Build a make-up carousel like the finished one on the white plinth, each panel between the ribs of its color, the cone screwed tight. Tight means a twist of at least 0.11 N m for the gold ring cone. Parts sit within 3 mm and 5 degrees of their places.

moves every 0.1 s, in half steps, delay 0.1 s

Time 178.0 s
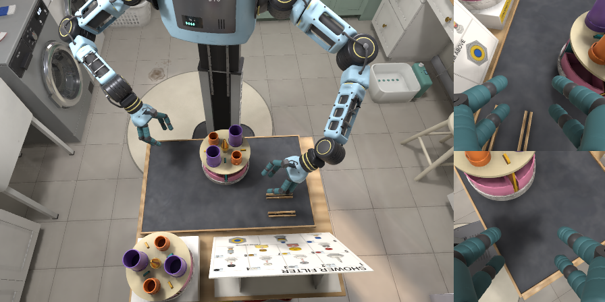C562 R439714383547585474454499411060t519462631i519538631m481538631r481462631e367664458 L538715339431571483477500597048t519532631i519468631m481469631r481531631e597649416

hold
hold
R500502502500500500500
hold
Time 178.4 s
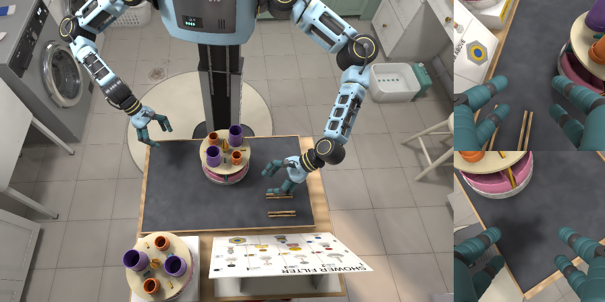C562 R438716383546585474452500412060t519462631i519538631m481538631r481462631e367664458 L538715339431571483477500597048t519532631i519468631m481469631r481531631e597649416

hold
hold
hold
hold
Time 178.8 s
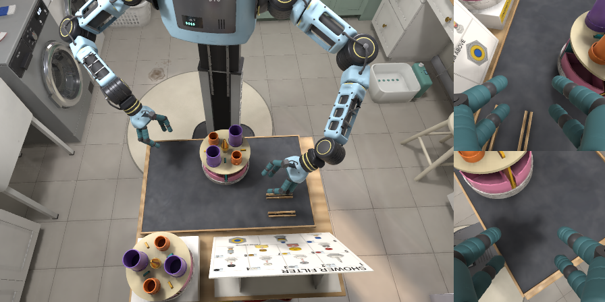C562 R438716383547585474452500412060t519462631i519538631m481538631r481462631e367664458 L538716339431571483477500597048t519532631i519468631m481469631r481531631e597649416

hold
hold
hold
hold
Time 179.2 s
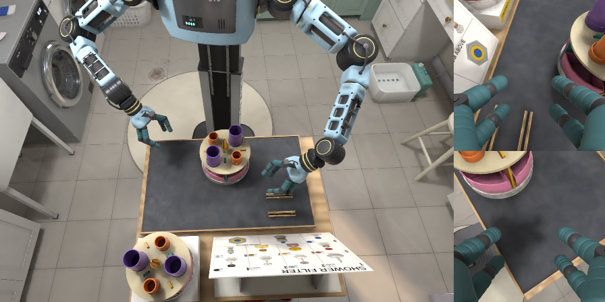C562 R438716383547585474452500412060t519462631i519538631m481538631r481462631e367665458 L538716339431571483477500597048t519532631i519468631m481469631r481531631e597649416

done
